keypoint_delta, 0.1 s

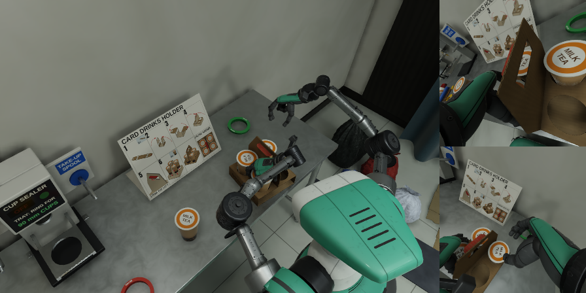R 242 936 939, -20 94 -26, -79 0 62, 44, tips 15 17 125, 24 76 126, 7 76 125, -10 40 66, -22 39 60. L 181 1108 790, 1 100 4, 96 0 -29, 89, tips 16 8 124, 24 -98 125, 6 -95 126, -10 -43 56, -22 -42 51. Base. Camera 1233, 1 76 65, 100 -1 0

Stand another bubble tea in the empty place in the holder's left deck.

R500500500503500497496500502t500500500i500500500r500500500l500500500 L499492500507500499494501502t500505499i499496501m500492500r500501502l500501502 B500500500
